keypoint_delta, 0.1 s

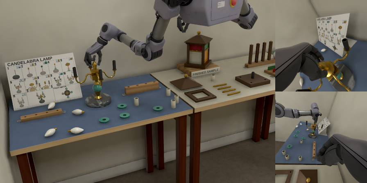R 268 455 1984, -5 94 -33, -100 -5 2, 0, tips 15 41 124, 21 51 125, 5 49 125, -12 41 60, -27 39 55. L -285 578 1772, 1 100 2, 99 -1 11, 34, tips 15 -22 124, 23 -71 125, 5 -71 125, -11 -40 66, -27 -38 59. Base. Camera 831, -2 40 92, 100 5 0

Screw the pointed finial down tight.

R500500500t500503499i500498499m500500499r500500500l500500500 L500500502494500523504500471t500500500i500500500m500500500r500500500l500500499 B500500500
